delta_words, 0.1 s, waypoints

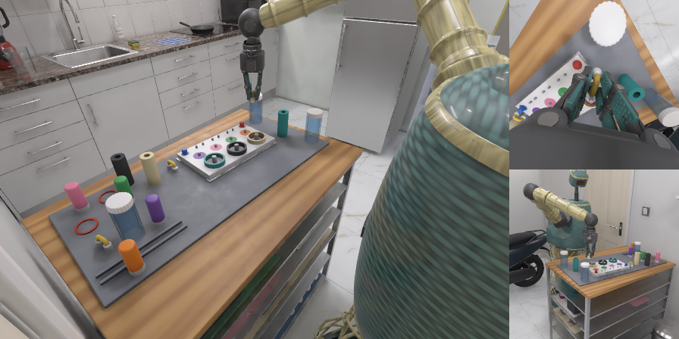R -11 376 982, 0 100 0, 99 0 -13, 17. Base. Camera 546, -1 60 80, 100 2 0

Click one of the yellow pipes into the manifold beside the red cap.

R left 24 down 10 near 14 cw 10 close 17 B500500500
